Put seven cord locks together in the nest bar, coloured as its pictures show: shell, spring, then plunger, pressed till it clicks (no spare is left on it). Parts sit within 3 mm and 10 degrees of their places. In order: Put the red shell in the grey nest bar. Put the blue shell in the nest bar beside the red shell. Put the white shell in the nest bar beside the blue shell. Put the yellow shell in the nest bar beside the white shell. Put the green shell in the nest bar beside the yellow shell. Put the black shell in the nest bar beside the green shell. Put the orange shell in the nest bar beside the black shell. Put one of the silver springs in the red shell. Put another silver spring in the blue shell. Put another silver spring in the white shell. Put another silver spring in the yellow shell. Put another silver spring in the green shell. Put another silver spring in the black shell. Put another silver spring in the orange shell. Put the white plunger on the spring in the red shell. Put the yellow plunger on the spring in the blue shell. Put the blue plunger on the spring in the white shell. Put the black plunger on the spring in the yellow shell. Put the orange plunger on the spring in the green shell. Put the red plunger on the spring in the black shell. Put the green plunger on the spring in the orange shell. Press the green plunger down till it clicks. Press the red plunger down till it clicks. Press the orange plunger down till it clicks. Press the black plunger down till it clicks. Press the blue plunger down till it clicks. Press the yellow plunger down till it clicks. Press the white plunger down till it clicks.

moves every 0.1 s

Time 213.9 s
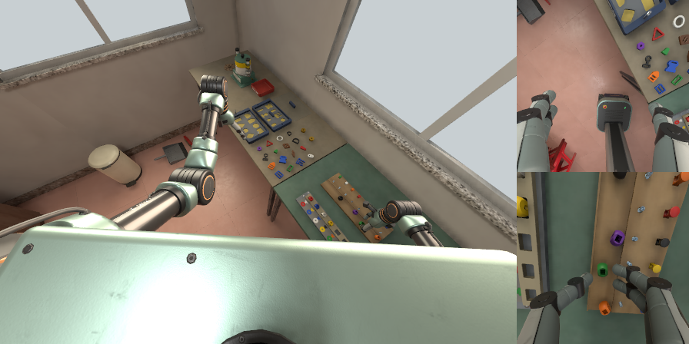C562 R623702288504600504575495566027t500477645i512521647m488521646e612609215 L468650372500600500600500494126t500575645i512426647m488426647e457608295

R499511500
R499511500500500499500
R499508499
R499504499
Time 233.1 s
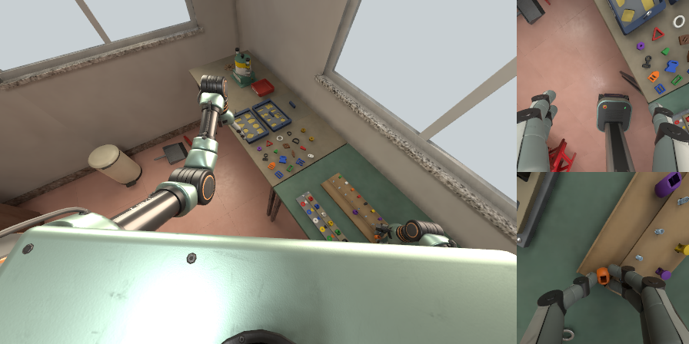C562 R637707273503600505539495592014t500484646i512515647m488515646e619600210 L468650372500600500600500494126t500575645i512426647m488426647e457608295

Rt500505498i500495498m500497499
R499496499
R499489499t500506498i500495498m500496499
R496483498500503500500
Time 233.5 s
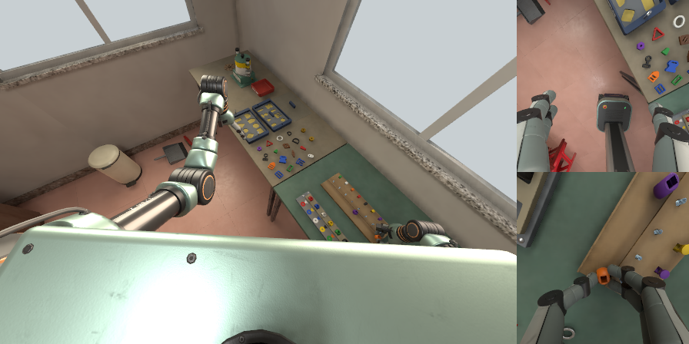C562 R637706273502600505539495592012t500485645i512514646m488515646e620598210 L468650372500600500600500494126t500575645i512426647m488426647e457608295

R489480495500507500500
R480483490500512500500
R474490487500516500500i500495498
R471495486500518500500
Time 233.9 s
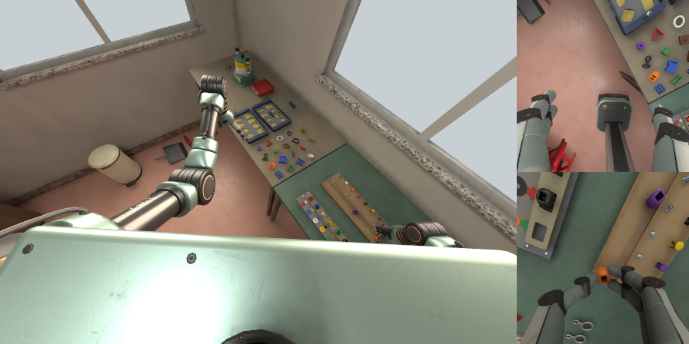C562 R631700271503600504550495586011t500486645i512514646m488514646e624590206 L468650372500600500600500494126t500575645i512426647m488426647e457608295

R469498485500519501500
R469499485500519501500
R469499486500518500500
R470499486500518500500
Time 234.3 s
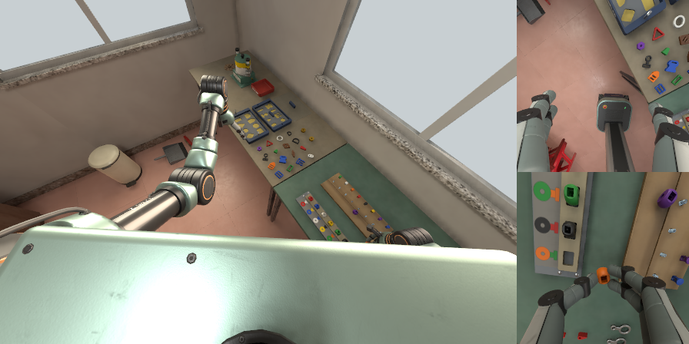C562 R618700265504600503573495568011t500486645i512514646m488514646e620591201 L468650372500600500600500494126t500575645i512426647m488426647e457608295

R470500486500518500500
R474500487500513500500
R480500490500507500500
R487501493
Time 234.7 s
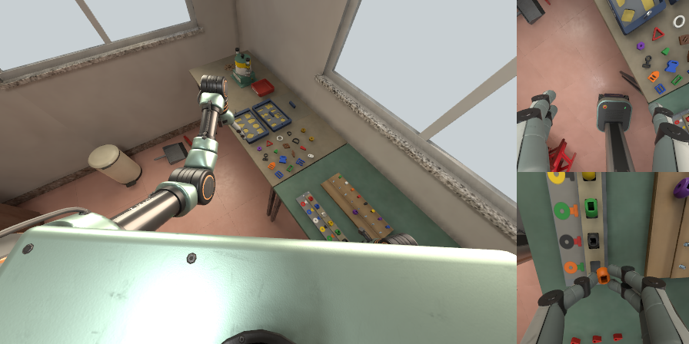C562 R607700260505600503585495553011t500486645i512514646m488514646e614595195 L468650372500600500600500494126t500575645i512426647m488426647e458608295

R492502496
hold
hold
R499499499
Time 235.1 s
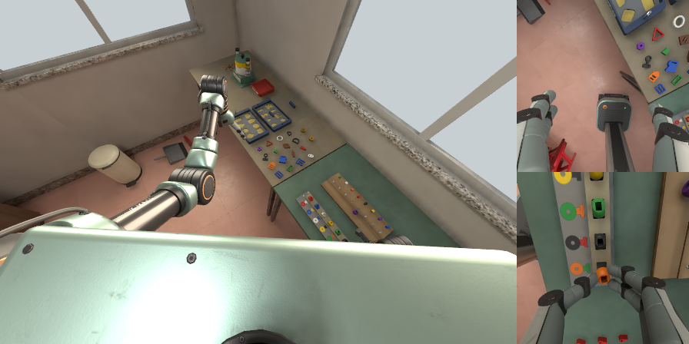C562 R605701259504600503585495552011t500486645i512514646m488514646e612596193 L468650372500600500600500494126t500575645i512426647m488426647e457608295

hold
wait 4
R499503499500503499500
R499507498500506498500
R499510498500508498500
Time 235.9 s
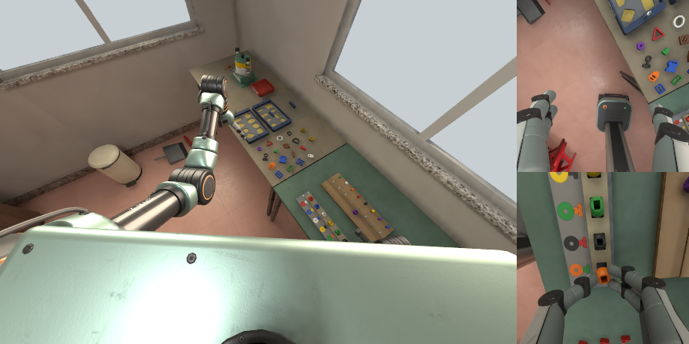C562 R605702259506600502587494549011t500486645i512514646m488514646e609598193 L468650372500600500600500494126t500575645i512426647m488426647e457608295

R499511499500507498500
R498508500500504498500
hold
R499500499
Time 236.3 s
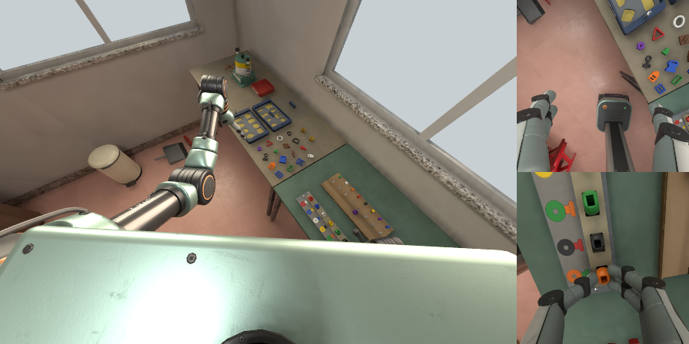C562 R605706259508600502590492543011t500486645i512514646m488514646e605603193 L468650372500600500600500494126t500575645i512426647m488426647e458608295

hold
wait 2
Rt500502499i500497499m500498499
Rt500501500i500499500m500499500
Rt500498500i500502500m500502500
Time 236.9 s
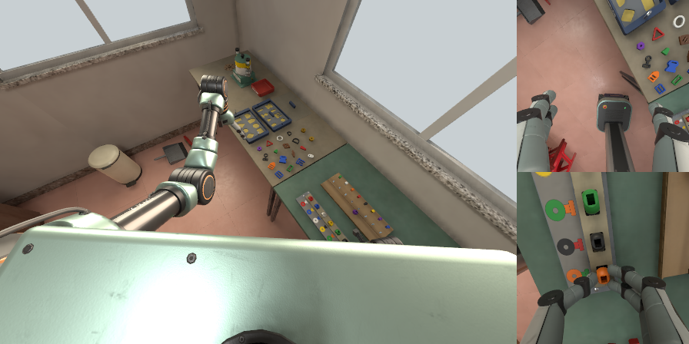C562 R605706259508600502590492543011t500485645i512514646m488514646e605603192 L468650372500600500600500494126t500575645i512426647m488426647e457608295

Rt500497500i500503500m500503500
Rt500496500i500504500m500505500
Rt500494500i500505500m500505500
Rm500504500
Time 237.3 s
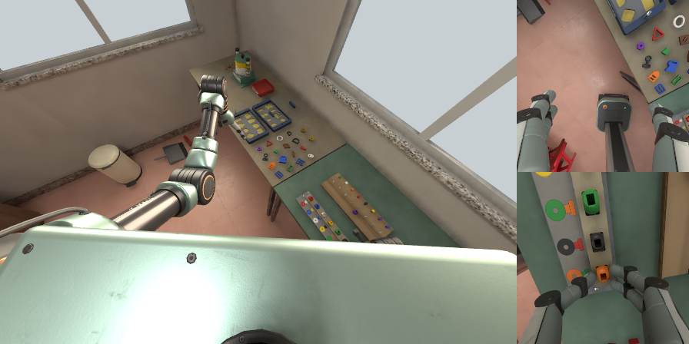C562 R605706259508600502590492543020t500481645i512518647m488518646e605603192 L468650372500600500600500494126t500575645i512426647m488426647e457608295

Ri500503500m500503500
hold
Rt500499500
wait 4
R500496500
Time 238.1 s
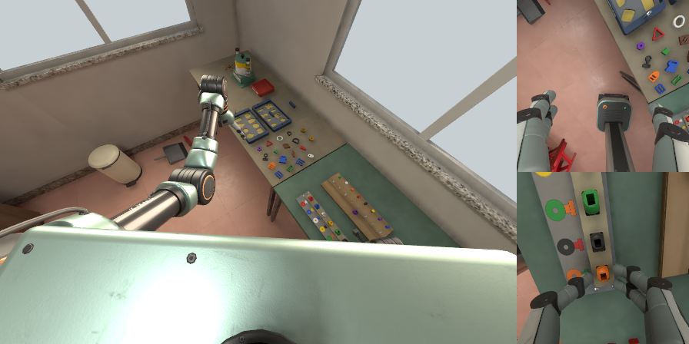C562 R605706259508600502590492543026t500477645i512521647m488521646e605603192 L468650372500600500600500494126t500575645i512426647m488426647e457608295

R500490500
R499486499
R499485499
R499488499
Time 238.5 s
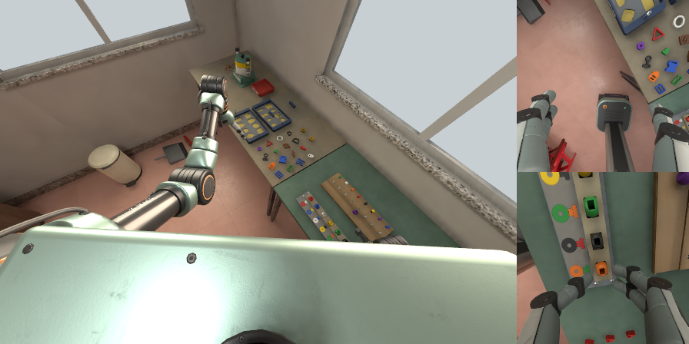C562 R605701259508600502590492543026t500477645i512521647m488521646e609599192 L468650372500600500600500494126t500575645i512426647m488426647e457608295

R499493499
R499496499
hold
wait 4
Rt500497501i500503501m500503501
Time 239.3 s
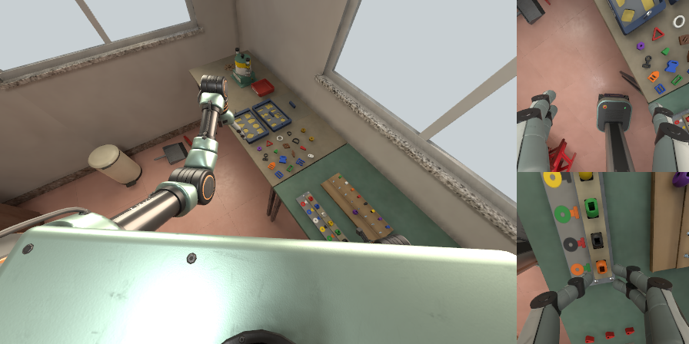C562 R605699259508600501590492543027t500477645i512521647m488521646e610597193 L468650372500600500600500494126t500575645i512426647m488426647e457608295

Rt500485504i500515504m500515504
Rt500470505i500534504m500533504
Rt500457501i500545500m500541501
Rt500462496i500539496m500539496
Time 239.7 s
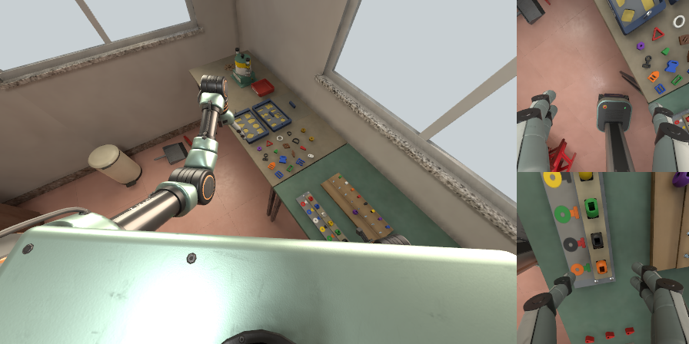C562 R605699259508600502590492543081t500451651i512550651m488549651e610597193 L468650372500600500600500494126t500575645i512426647m488426647e457608295

Rt500474495
Rm500513497
hold
hold
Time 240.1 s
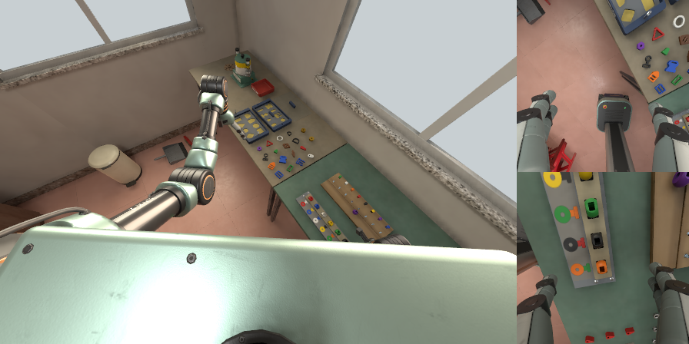C562 R605699259508600502590492543126t500425646i512573647m488574647e610597193 L468650372500600500600500494126t500575645i512426647m488426647e457608295

R499499503500501500500t500508500i500492500m500491500
R499499508t500512500i500488500m500488500
R499499516500502501500t500511500i500489500m500489500
R499499523500503501500t500509499i500490499m500490499
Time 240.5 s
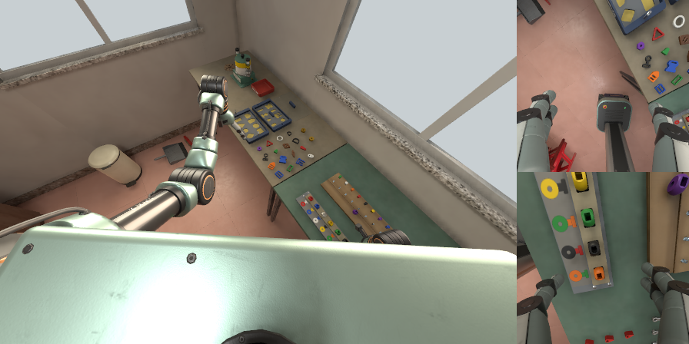C562 R605699263508600501590493542110t500435646i512562647m488563647e610600194 L468650372500600500600500494126t500575645i512426647m488426647e457608295

R498499531500505501500t500507499i500489499m500489499
R497499536500507500500t500506500i500489500m500489500
R497499538501508500500t500506500i500488500m500488500
R497498539501509501500t500507500i500487496m500488496
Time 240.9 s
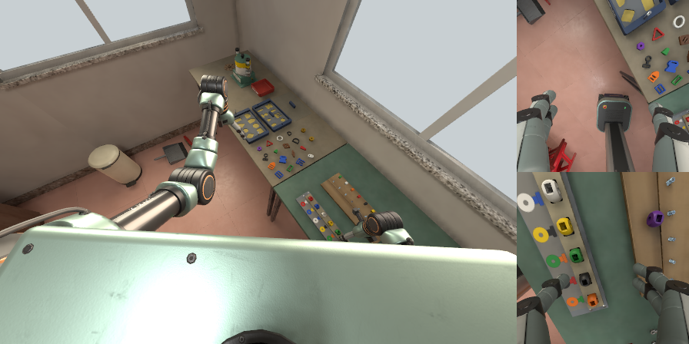C562 R605700277507600501594493533090t500443646i512550647m488550647e604610203 L468650372500600500600500494126t500575645i512426647m488426647e457608295

R498498538500509501500t500508500i500488492m500488493
R498498540500509501500t500508500i500487486m500487486
R498499538500508501500t500509498i500489487m500488487
R498499539501508501500t500509495i500489492m500489491
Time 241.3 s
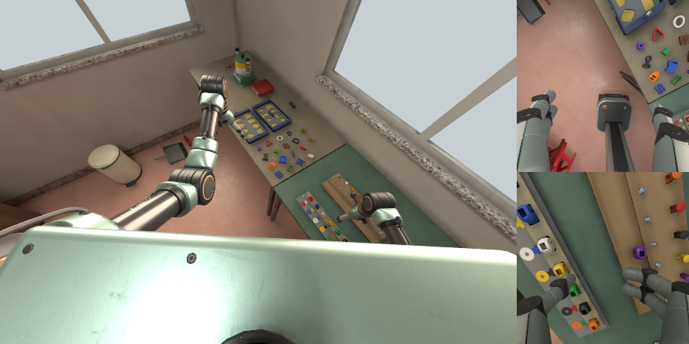C562 R604699295505600500598496520060t500454645i512531632m488531633e598619216 L468650372500600500600500494126t500575645i512426647m488426647e458608295

R498499539501509501500t500509491i500490497m500490496
R497498540500509501500t500510488i500490499m500490499
R497498539500509501500t500511488i500487499m500488499
R498499540501509501500t500510492i500492500m500489500
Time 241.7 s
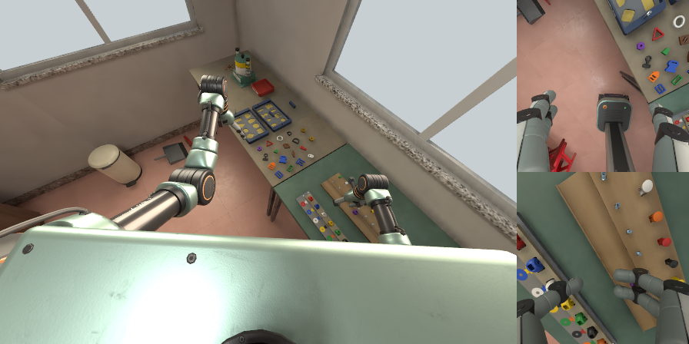C562 R603699310503600500600497509038t500466633i512521631m488521631e593624232 L468650372500600500600500494126t500575645i512426647m488426647e458608295

R498499539501509501500t500508496i500495500m500495500
R498498539500509501500t500506499i500496500m500496500
R498498538500509501500t500505500
R498499538501508501500t500507500i500498500
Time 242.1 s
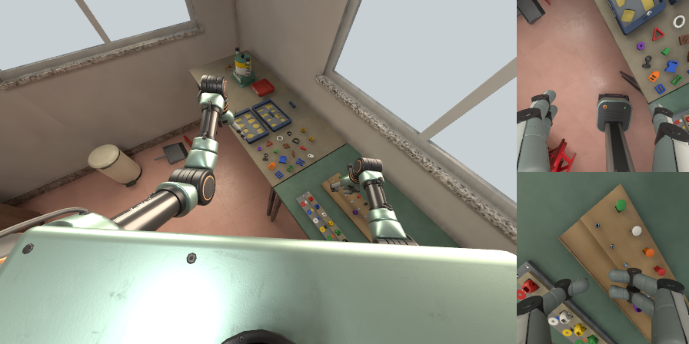C562 R603699328501600500600499494022t500475629i512514631m488514630e588624250 L468650372500600500600500494126t500575645i512426647m488426647e458608295

R498500535501506501500t500507500
R498501530500504500500t500506500
R498503524t500505500
R498504518t500502499i500498499m500499499
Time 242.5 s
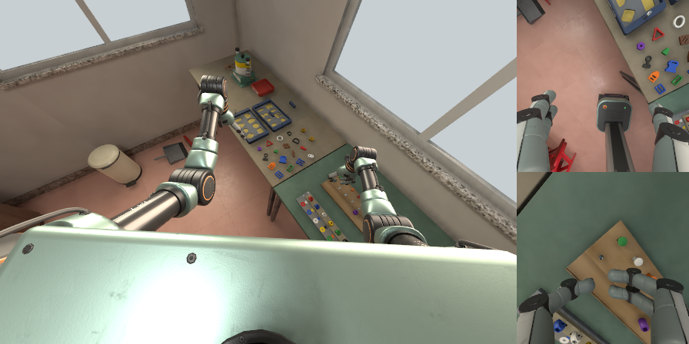C562 R603701340500600499599500489015t500482630i512514631m488514630e585620265 L468650372500600500600500494126t500575645i512426647m488426647e458608294

R499505511501500500500t500507496i500494497m500494497
R499504505t500502499i500498499m500498499
R500503501t500507497i500495498m500495498
R500501500t500499502i500503502m500503502
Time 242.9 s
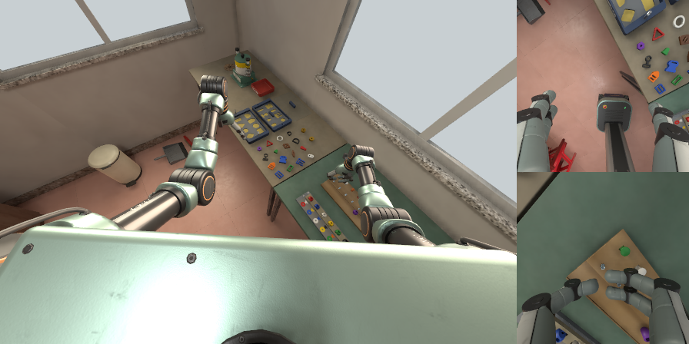C562 R603703343500600500599500489007t500486627i512511629m488511629e584618269 L468650372500600500600500494126t500575645i512426647m488426647e458608294

R499500500
hold
R499499499
Ri500501500
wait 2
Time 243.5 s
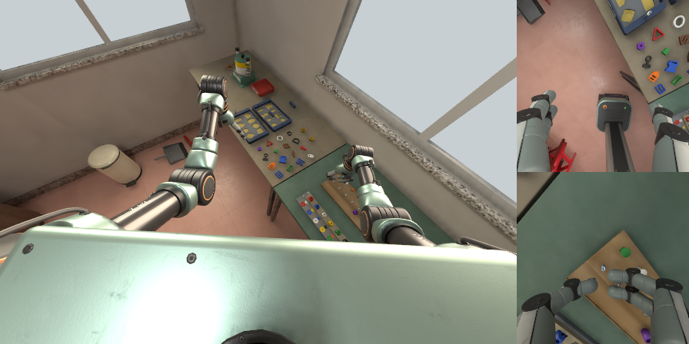C562 R603703343500600500599500489011t500485629i512514631m488513630e583618270 L468650372500600500600500494126t500575645i512426647m488426647e458608294

hold
R500503499
R501508498
R500512499
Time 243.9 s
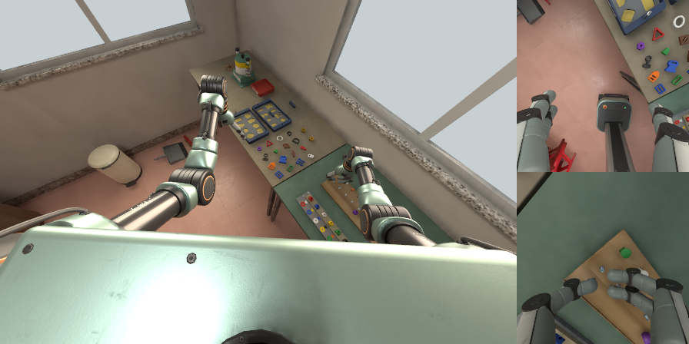C562 R603706343500600500599500489011t500485629i512514631m488513630e583618271 L468650372500600500600500494126t500575645i512426647m488426647e458608294

R500514499
R499514500
R499512499
R499507499
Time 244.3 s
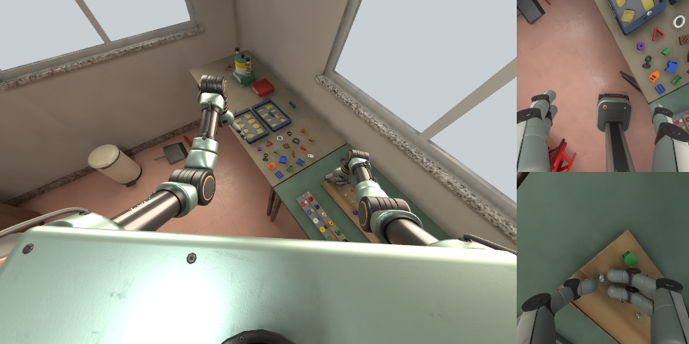C562 R603712343500600500599500489011t500485629i512514631m488513630e582615275 L468650372500600500600500494126t500575645i512426647m488426647e458608294

R499504498
hold
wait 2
Rm500501500
R499499498500501500500
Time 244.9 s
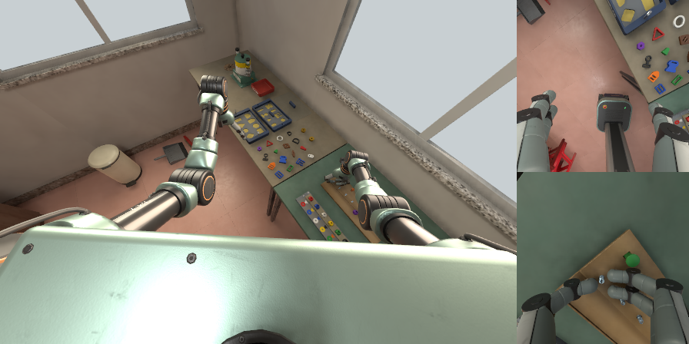C562 R603713343500600500599500489011t500485629i512514630m488513630e582615277 L468650372500600500600500494126t500575645i512426647m488426647e458608295

Rm500501501
Ri500501501
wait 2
R499498498
R499497498
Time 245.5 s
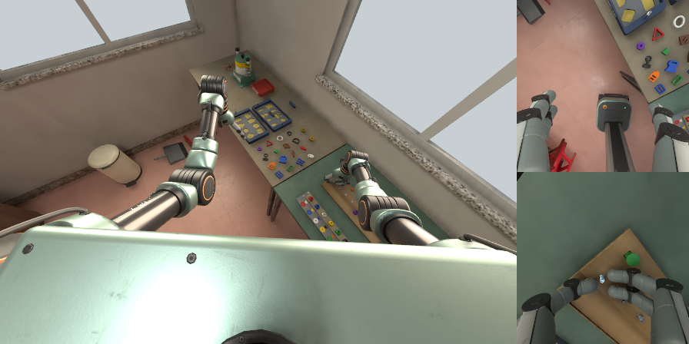C562 R603712343500600500599500488012t500485629i512514631m488514631e582615276 L468650372500600500600500494126t500575645i512426647m488426647e458608294

R500498498
R500499499
hold
R499500499
Ri500500499
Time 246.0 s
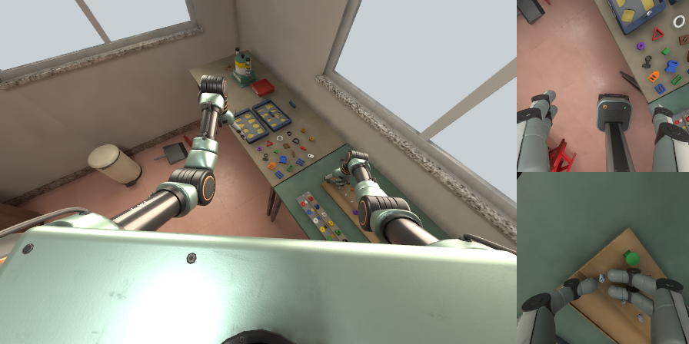C562 R603712343500600500599500488012t500485629i512514631m488514631e582615276 L468650372500600500600500494126t500575645i512426647m488426647e458608295

R499499499
hold
hold
R499499499
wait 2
Rt500505500i500496500m500495500
hold
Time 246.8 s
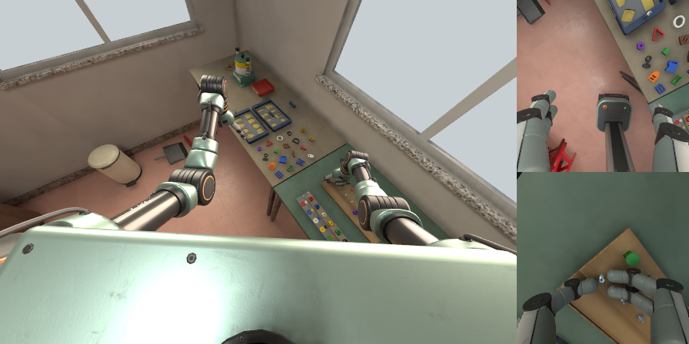C562 R603712343500600500599500488008t500487629i512513630m488512631e582615276 L468650372500600500600500494126t500575645i512426647m488426647e458608295

Rm500495500
Rt500504500i500496500m500495500
Ri500496500m500495500
Rt500503500i500496500
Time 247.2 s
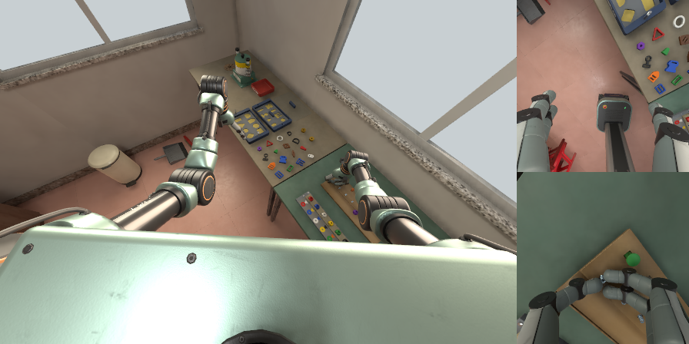C562 R603712343500600500599500488000t500491629i512509630m488506630e582615276 L468650372500600500600500494126t500575645i512426647m488426647e458608294

Rt500499500i500501500m500501500
Ri500501500m500502500
hold
Ri500499500m500500501
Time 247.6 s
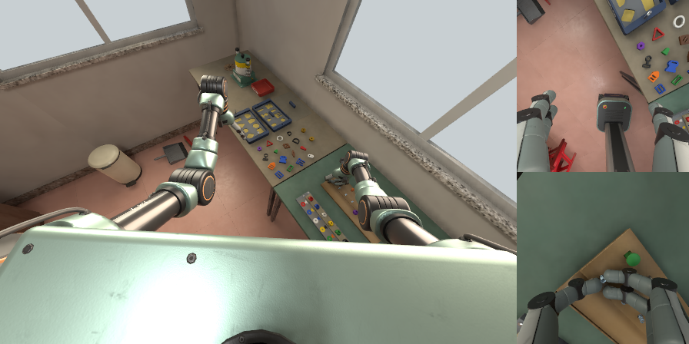C562 R603713343500600500599500488001t500490629i512509630m488507630e582615276 L468650372500600500600500494126t500575645i512426647m488426647e458608294

R500497498
R500495498t500501500m500499500
R499490499t500501500
R499484499
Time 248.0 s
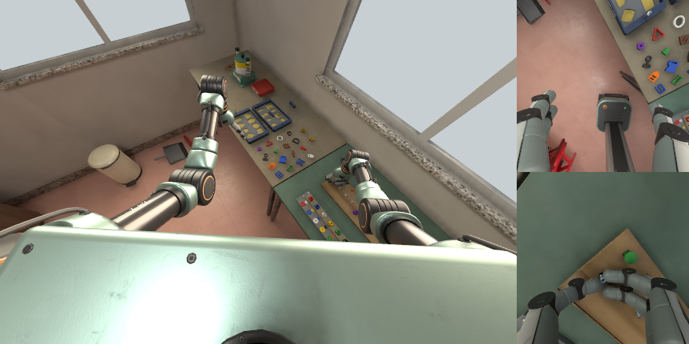C562 R603711343500600500599500488000t500490629i512509630m488507631e582616274 L468650372500600500600500494126t500575645i512426647m488426647e458608294

R494481495
R485479489
R473483480
R463491472
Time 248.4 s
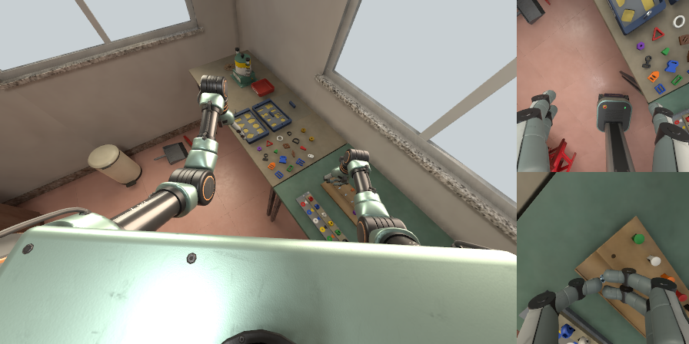C562 R597703339500600500599500489000t500490629i512509630m488506630e581622264 L468650372500600500600500494126t500575645i512426647m488426647e457608294

R455497467
R452499466
R457500469
R462501472
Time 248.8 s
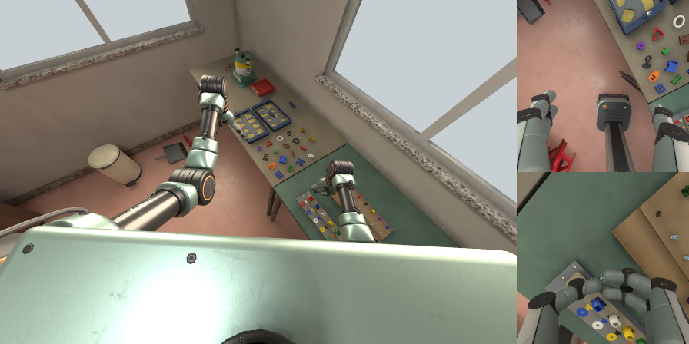C562 R577703325500600501599500488000t500490629i512509630m488506630e571629248 L468650372500600500600500494126t500575645i512426647m488426647e458608295

R469501477
R477502483
R487503490
R493503495
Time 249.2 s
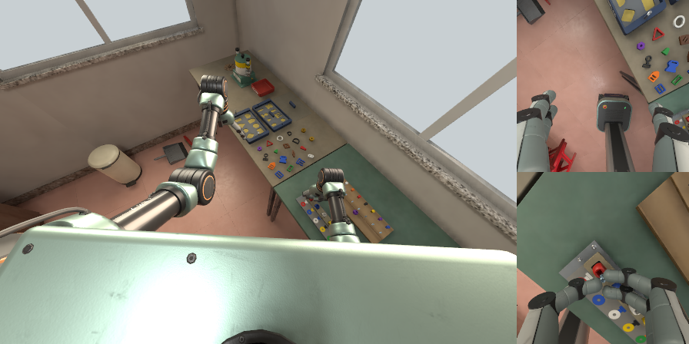C562 R569704319500600500599500488000t500490629i512509630m488506630e564630241 L468650372500600500600500494126t500575645i512426647m488426647e458608295

R497501498
hold
hold
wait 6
R499502499
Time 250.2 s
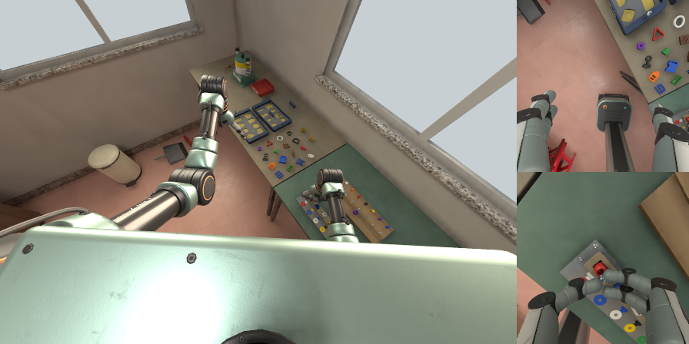C562 R568705319500600500599500488000t500490629i512509630m488506630e563630240 L468650372500600500600500494126t500575645i512426647m488426647e458608295

R499504499
R499505499
R500505499
R500504499
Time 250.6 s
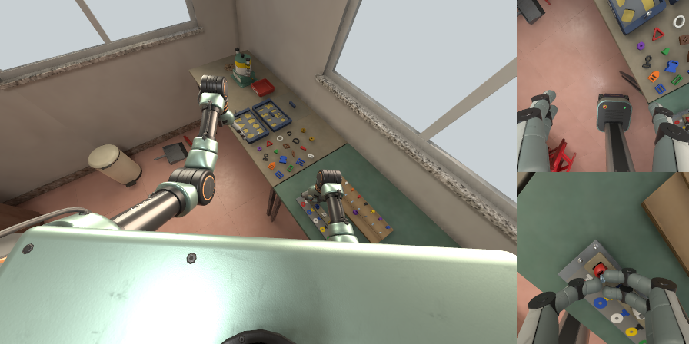C562 R568707319500600500599500488000t500490629i512509630m488506630e563630241 L468650372500600500600500494126t500575645i512426647m488426647e458608295

hold
R500500499
hold
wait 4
Rt500498500i500502500m500502500
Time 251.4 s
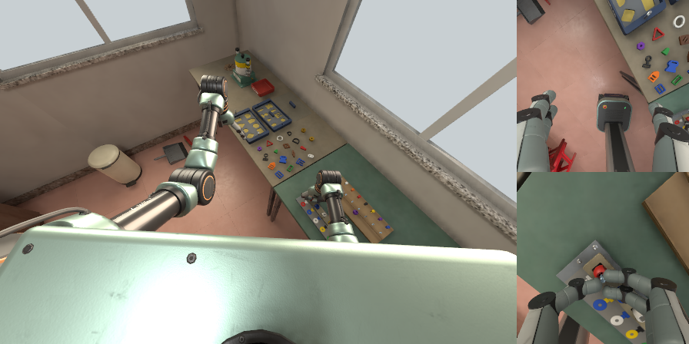C562 R568707319500600500599500488000t500490629i512509630m488506630e563630241 L468650372500600500600500494126t500575645i512426647m488426647e458608295

Rt500497500i500503500m500503500
Rt500495500i500505500m500505500
Rm500506500
hold
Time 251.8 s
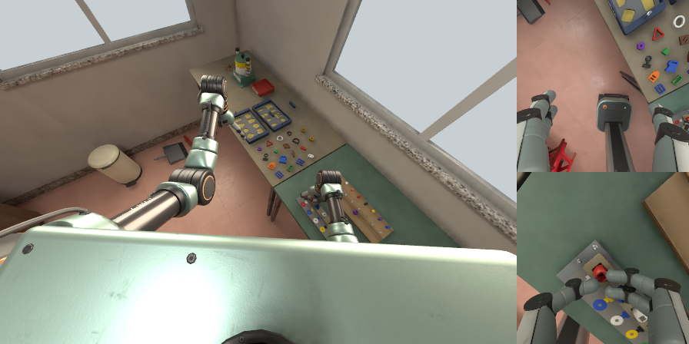C562 R568707319500600500599500488008t500486629i512513631m488511630e563630241 L468650372500600500600500494126t500575645i512426647m488426647e458608295

hold
hold
hold
Rm500501500
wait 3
R501496500
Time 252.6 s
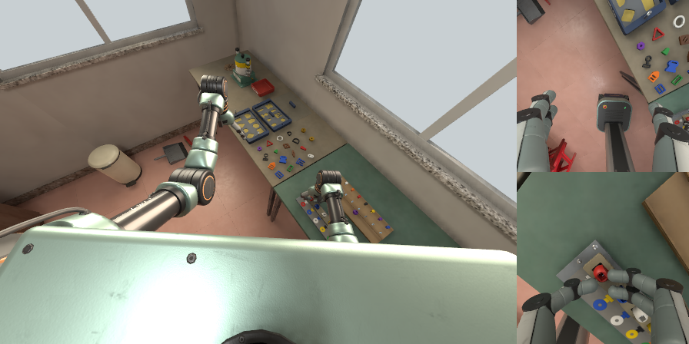C562 R568707319500600500599500488012t500485629i512514631m488514630e563630241 L468650372500600500600500494126t500575645i512426647m488426647e458608295

R503491501
R513490504
R528492510
R542496515
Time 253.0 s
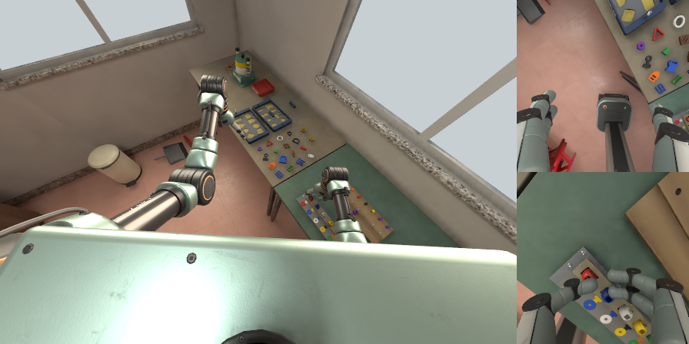C562 R576704322500600500599500488012t500485629i512514631m488514630e568630243 L468650372500600500600500494126t500575645i512426647m488426647e458608295

R549498518
R551499518
R552499519
R549500518
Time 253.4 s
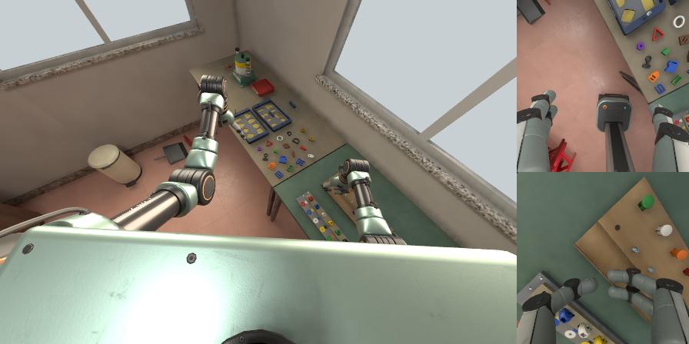C562 R597705329500600500599500488012t500485629i512514631m488514630e581626252 L468650372500600500600500494126t500575645i512426647m488426647e457608295

R542502516
R530505511
R517509506
R506510501
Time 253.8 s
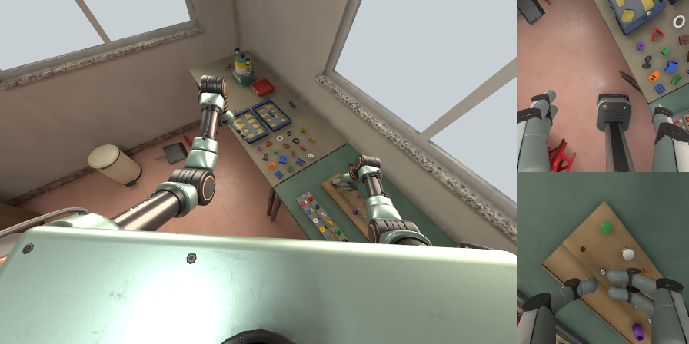C562 R608708334499600500599501488012t500485629i512514631m488514630e587620261 L468650372500600500600500494126t500575645i512426647m488426647e457608294

R501507499
R499503499
hold
hold
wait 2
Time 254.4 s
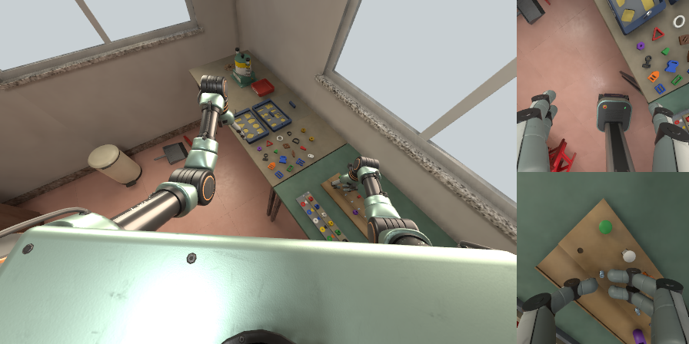C562 R609710334500600500599500488012t500485629i512514631m488514630e587620263 L468650372500600500600500494126t500575645i512426647m488426647e458608295

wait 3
R499503499
R499507499
R499507499
R499504499
